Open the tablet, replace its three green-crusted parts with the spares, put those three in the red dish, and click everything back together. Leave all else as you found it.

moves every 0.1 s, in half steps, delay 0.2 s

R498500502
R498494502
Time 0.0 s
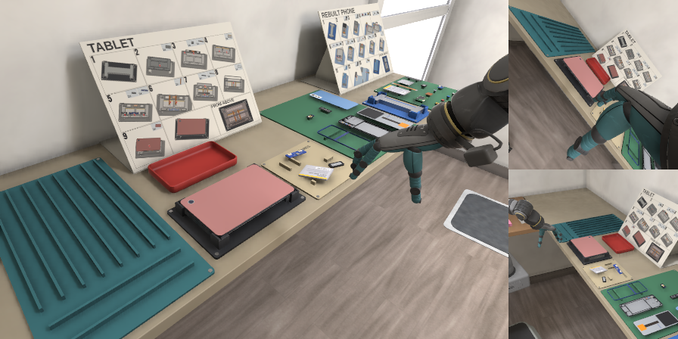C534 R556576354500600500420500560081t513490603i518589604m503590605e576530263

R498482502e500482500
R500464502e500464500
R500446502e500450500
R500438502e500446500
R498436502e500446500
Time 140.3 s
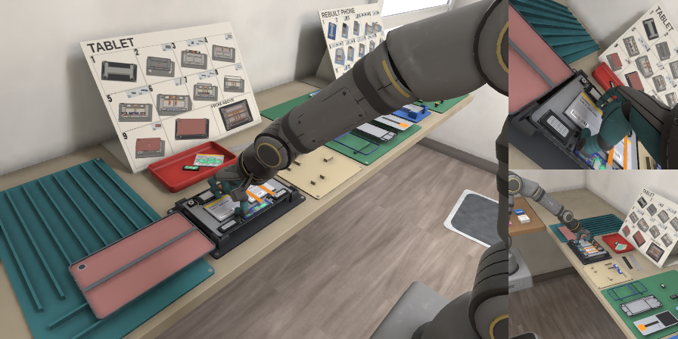C534 R492606373500600500431500572029t513512591i513570592m505538552e557510315

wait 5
R500496502
hold
hold
Rt501510497i501488496
Rt500504499i500496499
Rt500499500i500501501
Ri500502502
Rt499498500i500503503
Rt500497501i500501501m500500502
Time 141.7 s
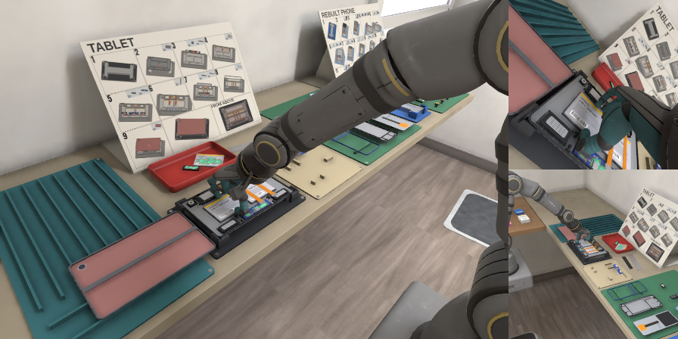C534 R492606373500600500430500572030t513511592i513570593m505538552e557510315

Rt500497501i500499499m500499505
R502498502m500498506
R502494502m500499506
R500488502t500499500m500500505
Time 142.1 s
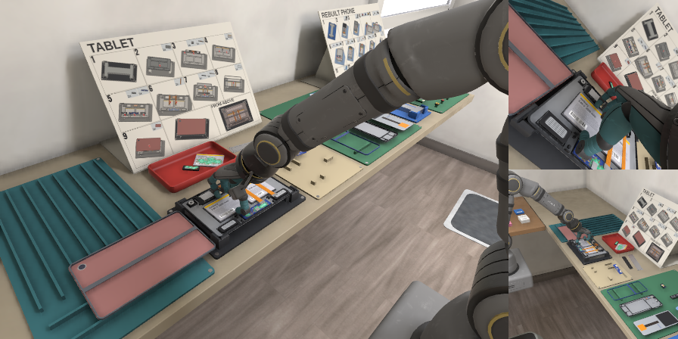C534 R492606373500600500430500572033t513509592i513571594m505537556e557510315

R500484500i499501500
hold
Rm500500501
hold
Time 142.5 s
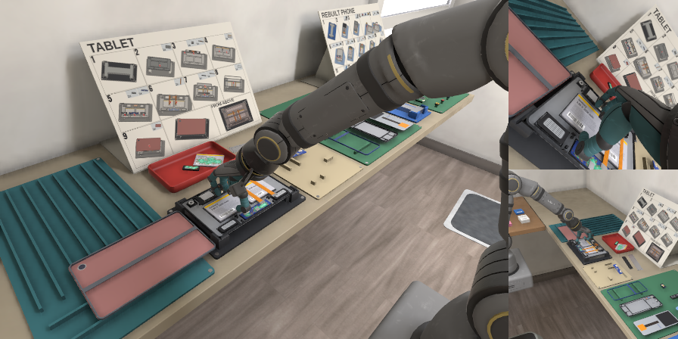C534 R492604373500600500431500572033t513508593i513571593m505536561e558509315

hold
R502498506500486500500t501506498i501495498
R504496510500470500500t501511498i501489498
R505494518500454500500t501511498i501489498
R505492522500442500500t501511499i501490500e545512564
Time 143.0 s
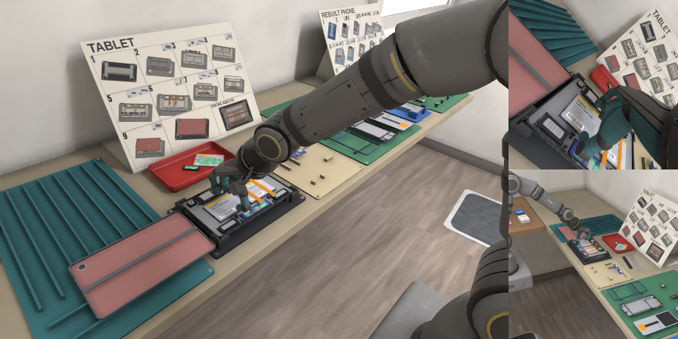C534 R492604373500600500428500569030t513510592i513569592m505536562e560509316

R505492526498434502500t501508500i501495500e547520572
R505492530500428502500i501495500
R506494534500424504500t501504500i501495500
R508494536500420502500t499495499i500497499
